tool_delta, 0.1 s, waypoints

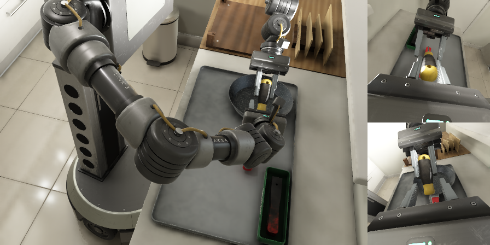R 281 783 745, 18 33 93, 98 0 -19, 55. L 287 768 781, -17 53 -83, -98 -1 19, 33. Base. Camera 941, 5 76 65, 100 -6 0

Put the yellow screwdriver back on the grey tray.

R500500500500499500460 L500500500500500501490 B500500500
